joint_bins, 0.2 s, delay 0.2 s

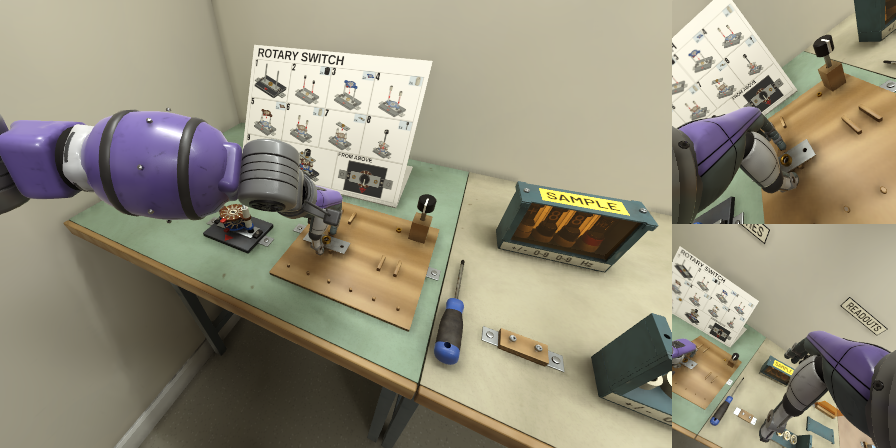R joints 158 28 -65 99 -85 115 -108, 415 -64 424, 0 0 -100, 100 0 0, 96, tips 15 -12 123, 21 106 124, 4 106 125, -13 107 122. L joints 120 63 -101 123 47 -64 72, 515 211 19, 2 0 -100, -100 1 -2, 25, tips 15 -19 124, 15 -74 125, 6 -43 74, -10 -40 66. Torso joints 367. Base. Head 25 42. Camera 181 35 395, 67 31 -67, 42 -91 0

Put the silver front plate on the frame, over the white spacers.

129 127 128 126 128 129 127 255 128 128 128 128 128 128 128 128 128 128 128 128 132 128 125 128 129 129 128 66 128 128 128 128 128 128 128 128 128 128 128 128 126 128 128 128 128 128
